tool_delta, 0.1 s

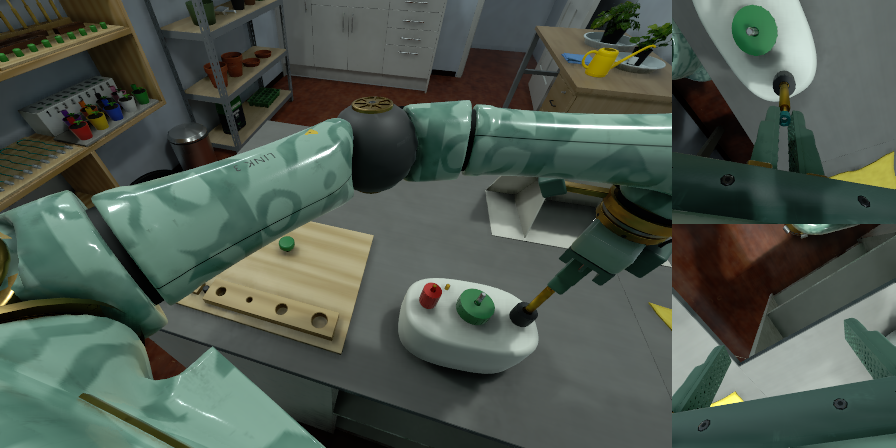R 368 409 -57, 0 100 0, -82 0 57, 110. L 320 351 216, -1 100 1, 80 0 60, 10. Base. Head 35 47. Camera 597, 0 74 68, 100 0 0

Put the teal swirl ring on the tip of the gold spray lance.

R500500500 L501500503500500500490 B500500500
